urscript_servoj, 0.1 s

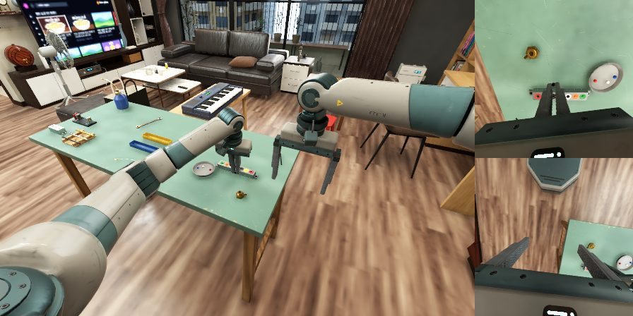R joints 101 4 -99 80 -77 84 -105, 617 82 1015, 0 0 -100, 0 100 0, 128. L joints 57 35 -46 78 51 -96 37, 746 346 858, 19 3 -98, -18 98 0, 9. Torso joints 708. Camera 135 40 1447, 71 35 -61, 44 -90 0
servoj([1.7711, 0.0644, -1.7252, 1.3960, -1.3517, 1.4692, -1.8364]) # right
rq_move(0) # right
servoj([0.9934, 0.6123, -0.7969, 1.3642, 0.8871, -1.6751, 0.6449]) # left
rq_move(238) # left
set_torso([0.708])

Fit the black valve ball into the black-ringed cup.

servoj([1.7717, 0.0645, -1.7247, 1.3978, -1.3511, 1.4693, -1.8348]) # right
servoj([1.0662, 0.5275, -0.8173, 1.1452, 0.8510, -1.6035, 0.5466]) # left
rq_move(244) # left
